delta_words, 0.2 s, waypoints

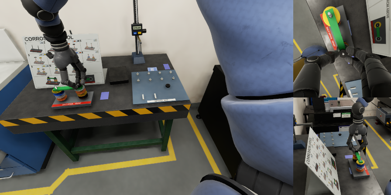R -348 404 527, -1 100 -1, 24 1 97, 17, tips 0 -19 176, 15 21 178, -15 20 178. Base. Camera 530, 0 69 72, 100 0 0

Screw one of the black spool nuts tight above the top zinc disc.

R left 1 down 1 away 1 cw 24 close 15t500508497i500493498m500493498 B500500500
